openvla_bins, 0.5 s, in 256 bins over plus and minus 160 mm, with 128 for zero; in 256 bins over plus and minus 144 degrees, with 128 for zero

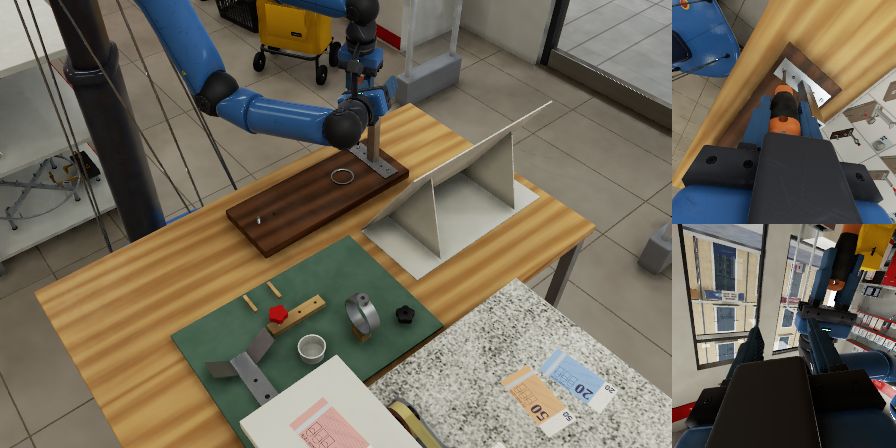R 93 -301 1360, 36 -54 76, -89 4 45, 56. L 57 -316 1513, 0 69 73, 91 29 -28, 33. Base. Camera 1073, -1 -69 -72

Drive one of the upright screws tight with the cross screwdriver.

128 128 128 128 128 128 151 128 131 131 128 153 154 0 128 128 128
